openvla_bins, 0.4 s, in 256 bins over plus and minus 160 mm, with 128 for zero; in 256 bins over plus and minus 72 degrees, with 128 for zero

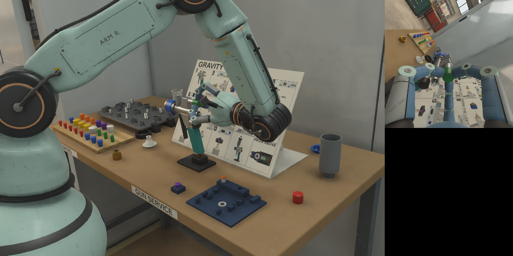R 12 -72 1010, -67 -23 71, 60 -72 34, 16, tips 0 -17 131, 13 7 131, -13 8 131. Base. Camera 1268, -7 -93 -35

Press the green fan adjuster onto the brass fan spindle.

119 125 138 128 128 128 3 128 128 128 128 128 128 128 128 128 128 128 128
